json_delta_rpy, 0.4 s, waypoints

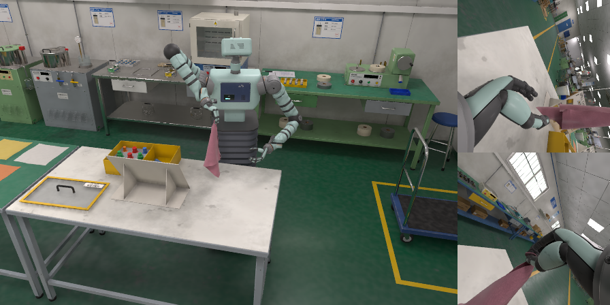R 413 -113 409, 44 22 -87, 78 39 49, 0, tips 13 38 102, 17 48 105, 4 47 104. L 354 93 171, 15 -97 19, -82 -2 57, 43, tips 13 -12 104, 18 -67 106, 4 -68 105. Base. Camera 2168 -59 1232, -87 1 -50, 1 100 1

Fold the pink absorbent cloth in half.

{"right": {"position": {"x": -0.6, "y": -0.5, "z": 0.5}, "rotation": {"roll": 0.4, "pitch": -0.2, "yaw": 0.3}, "thumb": {"thumb_x": 4.0, "thumb_y": 21.5, "thumb_z": -11.8}, "index": {"index_x": -0.3, "index_y": -15.9, "index_z": -7.7}, "middle": {"middle_x": -0.4, "middle_y": -6.2, "middle_z": -3.9}}, "left": {"position": {"x": -0.1, "y": -20.0, "z": -5.0}, "rotation": {"roll": -10.8, "pitch": 8.9, "yaw": -4.2}, "grip": 0.52, "thumb": {"thumb_x": 0.1, "thumb_y": 0.2, "thumb_z": 0.0}, "index": {"index_x": 0.0, "index_y": 1.0, "index_z": -1.0}, "middle": {"middle_x": -0.8, "middle_y": 0.2, "middle_z": -0.1}}, "base": {"forward": 0.2, "left": 0.0, "turn_left": 0.0}}
